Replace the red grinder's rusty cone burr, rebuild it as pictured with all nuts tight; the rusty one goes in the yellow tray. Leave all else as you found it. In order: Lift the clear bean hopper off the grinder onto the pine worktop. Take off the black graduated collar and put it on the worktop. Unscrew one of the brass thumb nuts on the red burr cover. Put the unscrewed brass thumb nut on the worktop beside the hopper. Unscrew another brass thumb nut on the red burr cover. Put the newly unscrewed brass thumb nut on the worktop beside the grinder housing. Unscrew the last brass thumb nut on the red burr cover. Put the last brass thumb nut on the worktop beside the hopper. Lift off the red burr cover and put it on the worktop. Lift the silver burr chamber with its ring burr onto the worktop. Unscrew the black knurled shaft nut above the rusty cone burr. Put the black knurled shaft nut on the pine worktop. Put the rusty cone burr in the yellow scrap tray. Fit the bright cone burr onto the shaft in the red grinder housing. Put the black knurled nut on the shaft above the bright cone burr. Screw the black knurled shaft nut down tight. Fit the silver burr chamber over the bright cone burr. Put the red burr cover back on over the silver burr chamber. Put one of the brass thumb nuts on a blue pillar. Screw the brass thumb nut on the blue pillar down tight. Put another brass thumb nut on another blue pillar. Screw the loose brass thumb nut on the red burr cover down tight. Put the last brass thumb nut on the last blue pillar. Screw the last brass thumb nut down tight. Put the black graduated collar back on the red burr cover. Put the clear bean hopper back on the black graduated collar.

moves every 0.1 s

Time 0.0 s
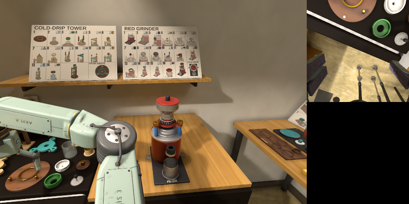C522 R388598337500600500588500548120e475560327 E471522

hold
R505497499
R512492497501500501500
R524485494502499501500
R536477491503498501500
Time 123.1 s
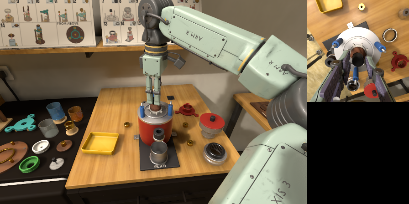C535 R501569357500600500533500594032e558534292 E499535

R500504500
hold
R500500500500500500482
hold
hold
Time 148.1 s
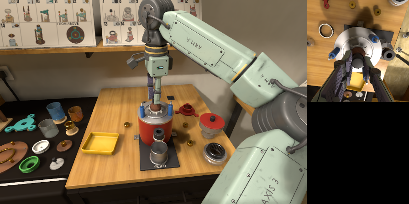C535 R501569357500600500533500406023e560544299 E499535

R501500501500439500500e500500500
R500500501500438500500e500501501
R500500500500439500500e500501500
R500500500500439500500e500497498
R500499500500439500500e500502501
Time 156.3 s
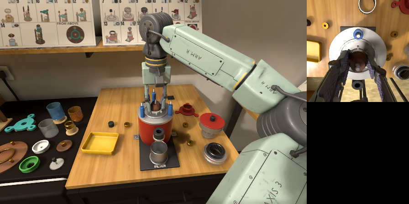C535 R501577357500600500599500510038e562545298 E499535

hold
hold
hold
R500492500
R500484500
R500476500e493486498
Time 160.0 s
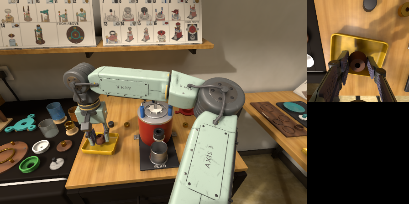C535 R449607344500600500600500509037e536551321 E499535

R500517501500499500500
R500513500
R500507499
R500503500500500500510
R500500500500500500506
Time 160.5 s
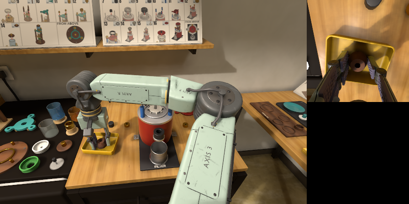C535 R449612344500600500599500510039e536553322 E499535

hold
hold
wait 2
R500491501
R500481501
R502473503e499484494
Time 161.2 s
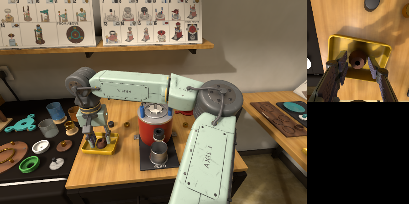C535 R448608345500600500599500510044e536552322 E499535

R505473508501500500520e500486494
R514481522502500500500e506494494
R522492536503500500500
R528499545504501500500
R529500548505500501500
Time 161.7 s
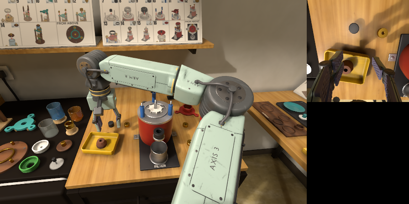C535 R457600358500600504600500510064e539549319 E499535

R529500548505500501500
R530501549505500500500
R530501550506500500500
R530500550506500500500
R529500548505500500500
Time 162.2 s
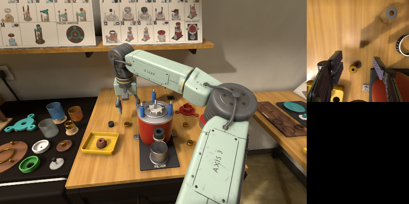C535 R471600382498599512599500510064e542553319 E499535

R529500548505500500500
R528501546506500500500
R524503540505500501500
R515508528504500501500
R507513515
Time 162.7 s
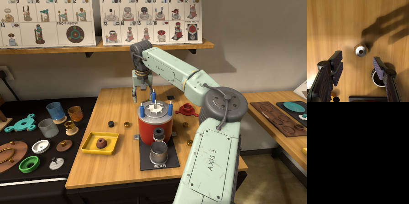C535 R486602406497598519599501510064e540557321 E499535

R502510505
hold
hold
hold
hold
R501505503500500499484
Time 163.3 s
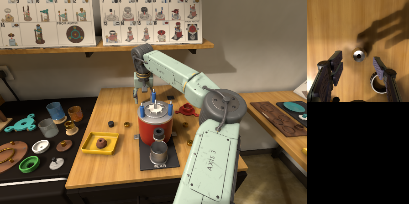C535 R487604407497598521599500510064e540558321 E499535

R502511504
R501516503
R501517501
R500514500
R500509500
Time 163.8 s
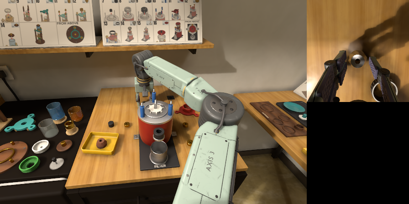C535 R488611408498598520599500510048e541562322 E499535

R500504500
hold
hold
R500500500500500500482
hold
hold
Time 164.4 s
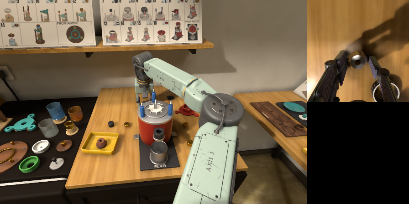C535 R487612408498598520599500510044e541562322 E499535

hold
hold
hold
hold
hold
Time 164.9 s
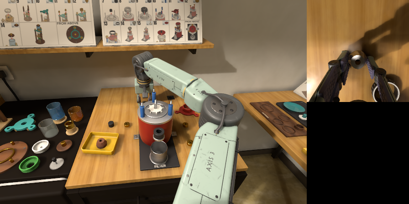C535 R487612408498598521599500510038e541562322 E499535

hold
R500500500500500500490
hold
hold
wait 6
R500490500
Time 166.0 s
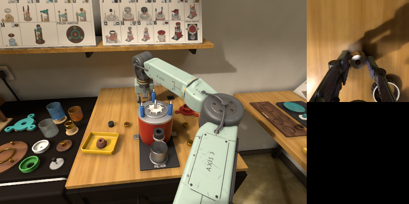C535 R487612408498598521599500510037e541562322 E499535

R500478500
R500460500
R500447499
R501441495
R502442490
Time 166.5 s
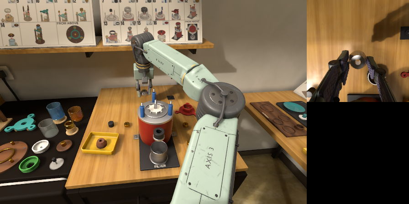C535 R488591407498598520599500510037e537552321 E499535

R505445483
R507449474
R509456464
R511463456500500500500
R513475450
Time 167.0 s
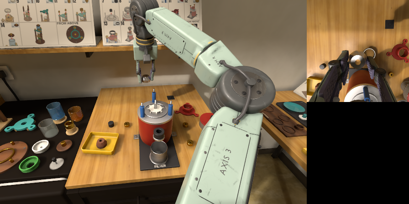C535 R491566392498598521599500510037e543540311 E499535

R515484446
R515492444
R515497444
R513500449
R511502457
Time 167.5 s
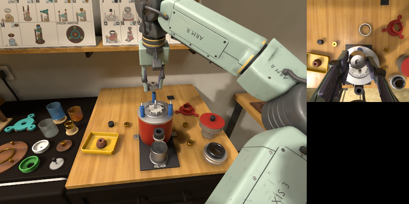C535 R498561366498598522599499510037e560537293 E499535

R507508473
R504512487e510504490
R501509496
R500503499
hold
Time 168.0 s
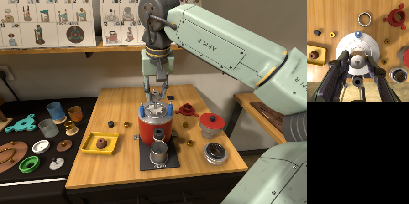C535 R501565356498598521599500510037e565539288 E499535

hold
R500504500
R500507500
R501509500
R501509500
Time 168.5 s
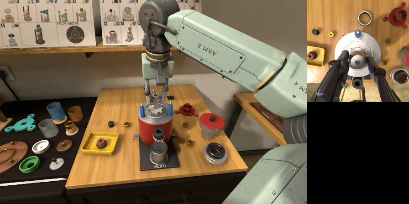C535 R501568356498598521599500510037e566540288 E499535

R500509500
R500507500
R500504500
hold
hold
hold
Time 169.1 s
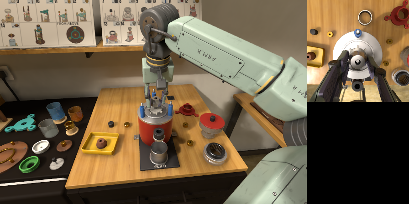C535 R501571356498598521599500510037e567542288 E499535

R500505500
R500510500
R500512500
R500510500
R500506500
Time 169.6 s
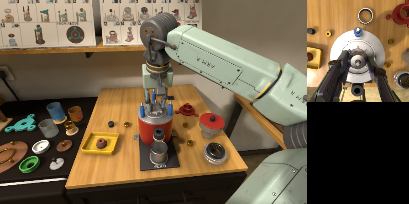C535 R501575356498598521599500510037e568544288 E499535

hold
hold
R500501500500500500510
hold
hold
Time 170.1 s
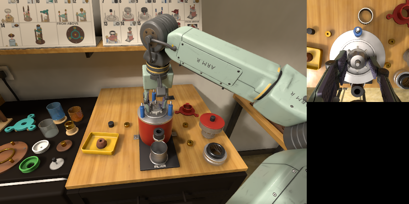C535 R501576356498598521599500510048e568544288 E499535

hold
hold
hold
R500491500
R500481500
R500472500
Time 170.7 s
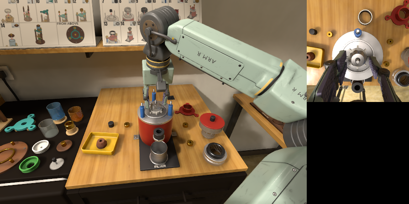C535 R501572356498598521599500510048e567542288 E499535

R498470500
R490477503499500500500
R479487507498500500500
R465496512497501500500
R454500516497501499500e465497538
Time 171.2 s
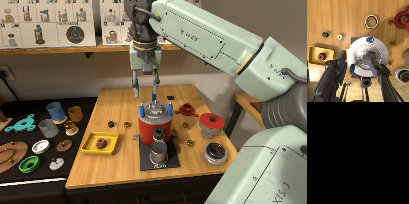C535 R490562359498598517600500509048e559536294 E499535

R448504517497500499500e460501542
R448508517496500500500
R450514516496500500500
R452521516496500500500
R457531515496501500500
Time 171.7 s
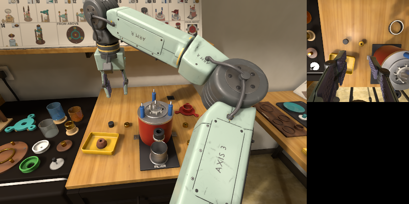C535 R463570368499600509600500509048e537537314 E499535

R464539512496501500500
R473547509496500500500
R482551506497500500500
R488555504497500500500
R494552502497500500500
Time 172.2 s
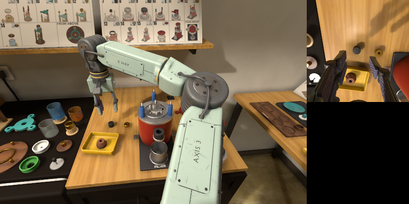C535 R452595372501600502600499509048e528548324 E499535

R498540500
R500527500499500501500
R500513500499500501500
hold
hold
hold
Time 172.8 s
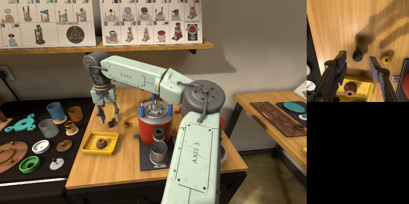C535 R451605372500600500600500509048e529554326 E499535

R500507500500500500484
R500514500
R500518500
R500516499
R500510499
